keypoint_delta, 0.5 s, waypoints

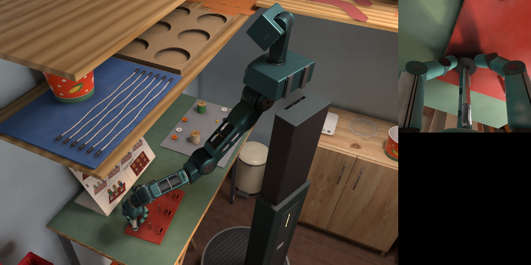R -263 1318 896, -1 100 0, 91 1 -42, 27, tips 0 -21 152, 22 13 152, -17 10 152. Base. Camera 2223, 1 66 75, 100 -1 0

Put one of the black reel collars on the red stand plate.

R500501500487499507511499496t500493500i506504500m492505500 B500500500
